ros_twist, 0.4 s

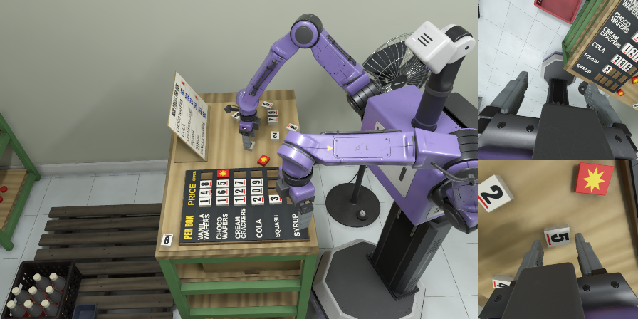R 400 -485 57, -1 0 -100, 63 78 0, 54. L 501 100 404, 0 0 -100, 0 -100 0, 94. Base. Camera 801 624 1262, -20 -63 -75, -93 35 -5

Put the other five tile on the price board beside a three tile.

right_twist: {linear: {x: -0.002, y: -0.002, z: -0.021}, angular: {x: -0.01, y: -0.02, z: -0.02}}
right_gripper: {position: 0.054}
left_twist: {linear: {x: 0.000, y: 0.000, z: 0.000}, angular: {x: 0.00, y: 0.00, z: 0.00}}
left_gripper: {position: 0.094}
cmd_vel: {linear: {x: 0.000, y: 0.000}, angular: {z: 0.000}}
